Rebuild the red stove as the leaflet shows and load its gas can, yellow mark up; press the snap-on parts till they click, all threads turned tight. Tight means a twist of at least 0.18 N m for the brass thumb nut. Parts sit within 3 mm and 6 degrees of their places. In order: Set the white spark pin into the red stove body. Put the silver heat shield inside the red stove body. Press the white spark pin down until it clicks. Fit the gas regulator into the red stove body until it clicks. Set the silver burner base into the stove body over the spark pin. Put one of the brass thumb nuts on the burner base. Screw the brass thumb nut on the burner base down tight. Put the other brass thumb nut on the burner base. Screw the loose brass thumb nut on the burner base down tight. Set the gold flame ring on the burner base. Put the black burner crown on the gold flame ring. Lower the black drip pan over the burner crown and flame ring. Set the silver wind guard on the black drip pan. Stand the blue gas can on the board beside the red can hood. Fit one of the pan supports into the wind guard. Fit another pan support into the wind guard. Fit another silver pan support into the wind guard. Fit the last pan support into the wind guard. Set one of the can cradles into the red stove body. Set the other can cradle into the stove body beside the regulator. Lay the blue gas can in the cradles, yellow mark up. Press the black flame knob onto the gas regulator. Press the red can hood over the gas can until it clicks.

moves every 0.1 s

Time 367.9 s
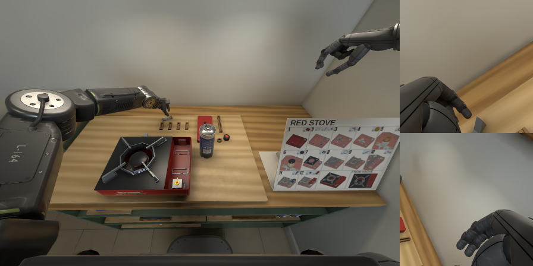C548 R590542346484595526450470581020t513523604i520556606m505556605r492534556l482533550e625544254 L456620394521598506507505400014t513479604i513442605m505464562r492466556l482467550e417551305 E500548

L498513526498464490500
L498516519499473493500
L499519512499484496500
L499515505500493498500
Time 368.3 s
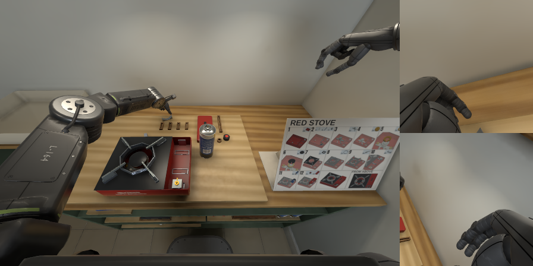C548 R590542346484595526450470581020t513523604i520556606m505556605r492534556l482533550e625544254 L456625402528595512539500408014t513479604i513442605m505464562r492466556l482467550e427558308 E500548

hold
hold
hold
hold
hold
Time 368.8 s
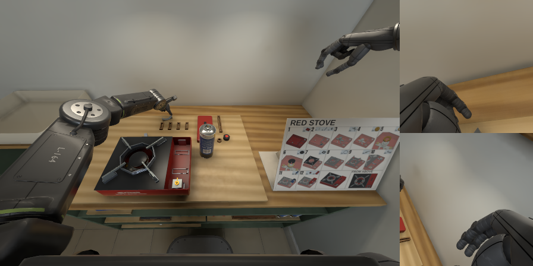C548 R590542346484595526450470581020t513523604i520556606m505556605r492534556l482533550e625544254 L456627403528595513541500409014t513479604i513442605m505464562r492466556l482467550e429560308 E500548

hold
hold
L498499498
hold
L498499498
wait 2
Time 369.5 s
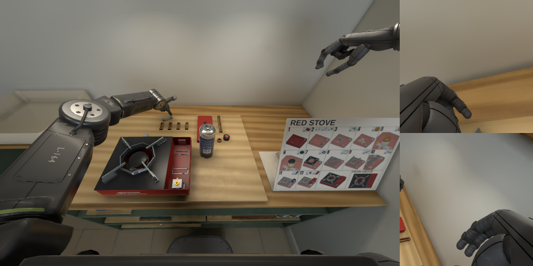C548 R590542346484595526450470581020t513523604i520556606m505556605r492534556l482533550e625544254 L456627403528595513541500409014t513479604i513442605m505464562r492466556l482467550e429560308 E500548

L499508498500499500500
L499516498
L499522498
L499522498
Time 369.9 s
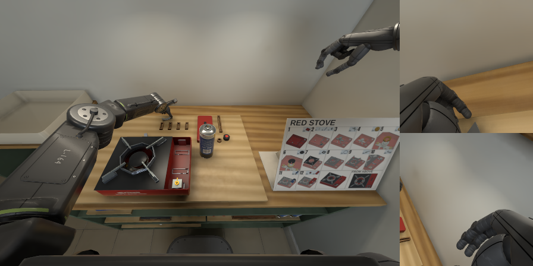C548 R590542346484595526450470581020t513523604i520556606m505556605r492534556l482533550e625544254 L456632403528595512542500409014t513479604i513442605m505464562r492466556l482467550e430563308 E500548

L499515498
L499507498
hold
hold
hold
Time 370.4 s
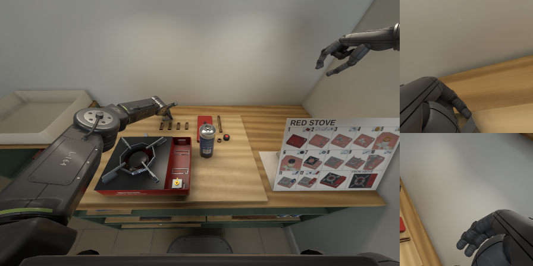C548 R590542346484595526450470581020t513523604i520556606m505556605r492534556l482533550e625544254 L456635403528595513542500409014t513479604i513442605m505464562r492466556l482467550e432566308 E500548

Lt500495500i500503500
hold
Li500503500
L499499498t500496500i500504500
